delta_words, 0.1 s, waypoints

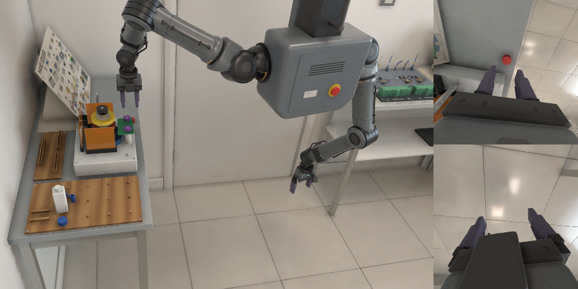R 545 1398 1505, 0 100 0, 87 0 49, 94. L -275 885 1383, 0 100 -1, 97 0 22, 42. Base. Camera 1777, 5 61 79, 100 -8 0

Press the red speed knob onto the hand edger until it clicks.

R up 1 tipaway 0 L right 3 down 39 away 4 tipaway 1 B500500500
